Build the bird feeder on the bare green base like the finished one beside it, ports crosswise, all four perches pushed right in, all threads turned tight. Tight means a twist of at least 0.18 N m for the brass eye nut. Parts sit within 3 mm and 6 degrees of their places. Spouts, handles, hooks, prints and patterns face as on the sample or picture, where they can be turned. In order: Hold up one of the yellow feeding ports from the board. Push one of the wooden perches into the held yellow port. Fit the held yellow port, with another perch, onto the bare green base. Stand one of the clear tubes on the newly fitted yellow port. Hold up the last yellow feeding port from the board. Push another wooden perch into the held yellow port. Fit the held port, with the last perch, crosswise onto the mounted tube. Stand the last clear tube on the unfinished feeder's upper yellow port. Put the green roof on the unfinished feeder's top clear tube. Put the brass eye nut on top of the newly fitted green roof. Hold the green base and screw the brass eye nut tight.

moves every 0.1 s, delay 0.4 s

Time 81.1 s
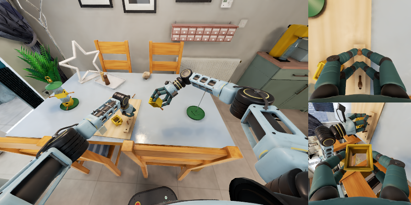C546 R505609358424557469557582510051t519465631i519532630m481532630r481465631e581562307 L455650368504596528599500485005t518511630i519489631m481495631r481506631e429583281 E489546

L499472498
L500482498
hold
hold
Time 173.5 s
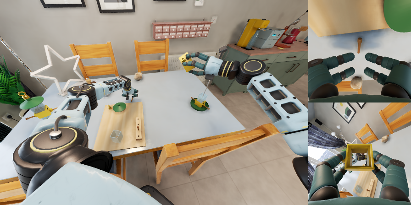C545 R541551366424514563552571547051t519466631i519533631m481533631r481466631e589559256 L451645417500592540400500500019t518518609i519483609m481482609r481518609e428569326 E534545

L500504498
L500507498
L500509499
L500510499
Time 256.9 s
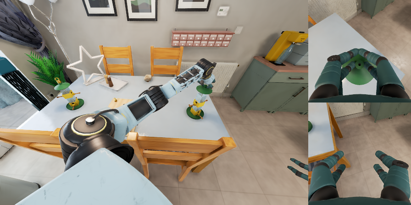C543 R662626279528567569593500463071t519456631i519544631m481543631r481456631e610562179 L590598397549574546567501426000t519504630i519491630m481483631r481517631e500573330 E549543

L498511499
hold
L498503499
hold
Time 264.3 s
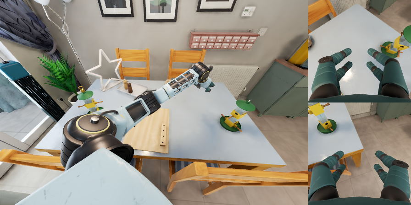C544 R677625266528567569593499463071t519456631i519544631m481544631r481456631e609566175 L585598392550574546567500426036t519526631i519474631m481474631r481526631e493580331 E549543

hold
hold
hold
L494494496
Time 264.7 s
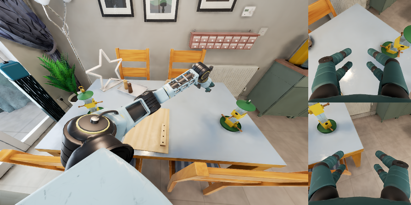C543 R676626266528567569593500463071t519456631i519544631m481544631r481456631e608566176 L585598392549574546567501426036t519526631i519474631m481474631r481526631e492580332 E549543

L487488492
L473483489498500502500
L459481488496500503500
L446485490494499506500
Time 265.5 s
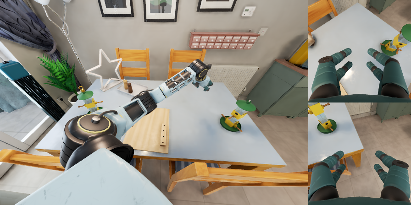C543 R676626266528567569593500463071t519456631i519544631m481544631r481456631e608566176 L576593389548576544567500426036t519526631i519474631m481474631r481526631e484582334 E549543

L427515505490499511500
L428518506489499511500
L429520507489499511500
L430523508489499511500
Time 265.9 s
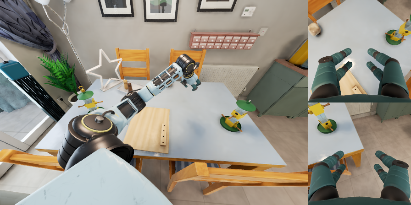C543 R677626266528567569593500463071t519456631i519544631m481544631r481456631e609566176 L554593388540583538568500427036t519526631i519474631m481474631r481526631e470583336 E549543

L431526509489499511500
L432528510490499511500
L434530510490499511500
L435532510490499510500
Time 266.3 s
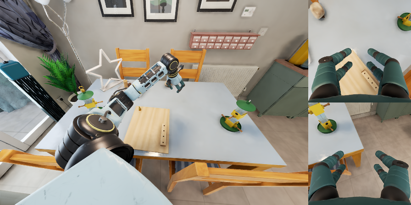C543 R677626266528567569593500463071t519456631i519544631m481544631r481456631e609567176 L528601390529592527569500428036t519526631i519474631m481474631r481526631e455583336 E549543

L436534510490499510500
L438536510490499510500
L439538510491499510500
L442541510491498510500
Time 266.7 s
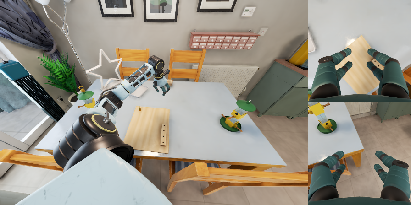C543 R677626266528567569593500463071t519456631i519544631m481544631r481456631e609567176 L509609393519597518570499428036t519526631i519474631m481474631r481526631e444581334 E549543

L443544510492499510500
L447547509492499509500
L452549508493499508500
L461550506495499507500
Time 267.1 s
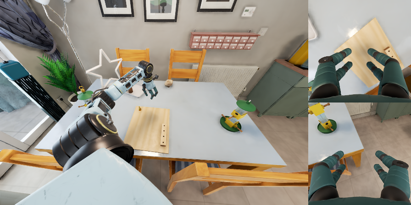C543 R677626266528567569593500463071t519456631i519544631m481544631r481456631e609567176 L489622397508599507570499429036t519526631i519474631m481474631r481526631e438579333 E549543

L470549504496500506500
L480541502
L489532501499500503500
L495520500
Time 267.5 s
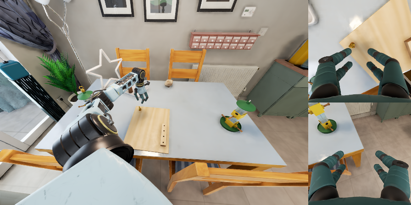C543 R677626266528567569593500463071t519456631i519544631m481544631r481456631e609567176 L472637400499600497572499430036t519526631i519474631m481474631r481526631e439581332 E549543

hold
hold
hold
hold
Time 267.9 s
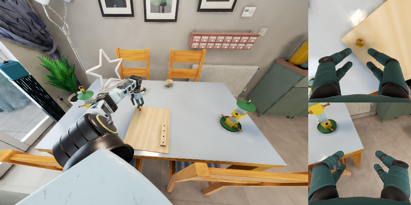C544 R677626266528567569593500463071t519456631i519544631m481544631r481456631e609567176 L466650401495600494572499430036t519526631i519474631m481474631r481526631e443584332 E549543

hold
hold
L500499498
L501499498
hold
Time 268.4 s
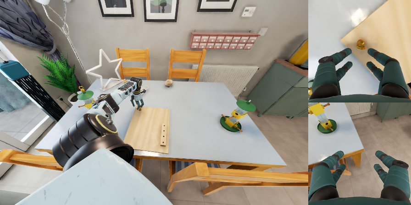C543 R677626266528567569593500463071t519456631i519544631m481544631r481456631e609567176 L465652401494600494572500430036t519526631i519474631m481474631r481526631e444584332 E549543

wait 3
L500505498
L500511498
L501519498
L501522498
L500523498
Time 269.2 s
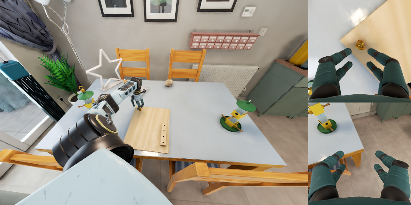C543 R677626266528567569593500463071t519456631i519544631m481544631r481456631e609567176 L466652401494600494572500430036t519526631i519474631m481474631r481526631e444585332 E549543

L499520498
L499516499
L500513499
hold
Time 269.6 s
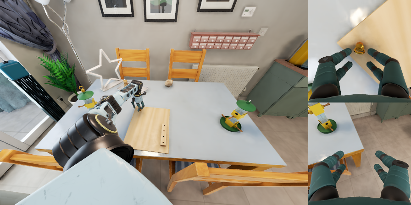C543 R677626266528567569593500463071t519456631i519544631m481544631r481456631e609567176 L466660400494600494572500430036t519526631i519474631m481474631r481526631e447587332 E549543

L500504498
Lt500501500
Lt500495500i500505500m500505500r500495500
hold
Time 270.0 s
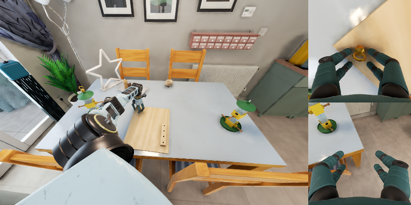C543 R677626266528567569593500463071t519456631i519544631m481544631r481456631e609567176 L466664400494600494572500430035t519526631i519474631m481474631r481526631e450588332 E549543

Lt500495500r500495500
Lt500495500i500506500m500505500r500495500
Lt500495500i500506500m500505500r500495500
Lt500495500r500495500
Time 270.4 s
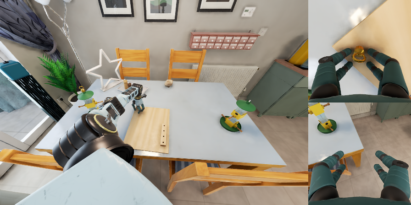C543 R677626266528567569593500463071t519456631i519544631m481544631r481456631e609567176 L466664401494600494572500430031t519523631i519476631m481477631r481523631e450588333 E549543

L499501499t500495500i500506500m500505500r500495500
Lt500495500i500506500m500505500r500495500
Lt500499500i500501500r500495500
Lm500505500r500495500
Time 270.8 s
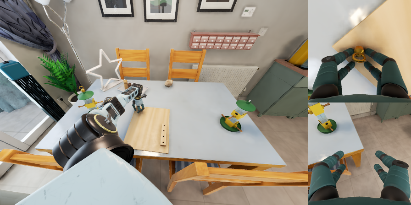C543 R677626266528567569593500463071t519456631i519544631m481544631r481456631e609567176 L466664401494600494572500430021t519518631i519480631m481482631r481517631e450588333 E549543

Lt500500499m500505500r500495500
Lm500505500r500495500
Lm500505500r500495500
Lm500505500r500495500
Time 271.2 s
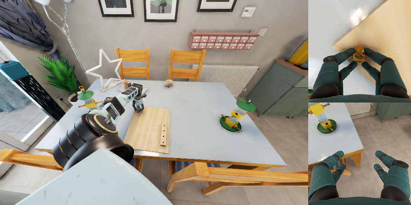C543 R677626266528567569593500463071t519456631i519544631m481544631r481456631e609567176 L466664401494600495572500430019t519517632i519481632m481487631r481512631e450588333 E549543

Li500502499m500501499r500498499
Lt500493498i500512496m500509495r500490495
Lt500487495i500521492m500518490r500481489
Lt500483493i500526488m500523486r500477485
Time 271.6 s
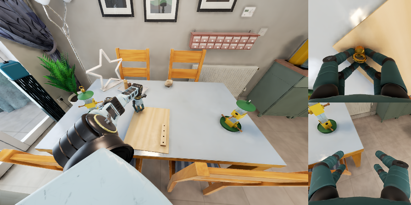C543 R677626266528567569593500463071t519456631i519544631m481544631r481456631e609567176 L466664401494600495572500430020t519518631i519482631m481493631r481507632e450588333 E549543

hold
Lr500478486
hold
L500495499t500484493
L499490499
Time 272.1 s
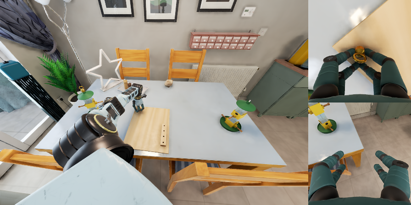C543 R677626266528567569593500463071t519456631i519544631m481544631r481456631e609567176 L466664401494600494572500430016t519516630i519484631m481494630r481504630e450588333 E549543

L499481499
L499474498500500499500
L499466498
L499463498
L499465499
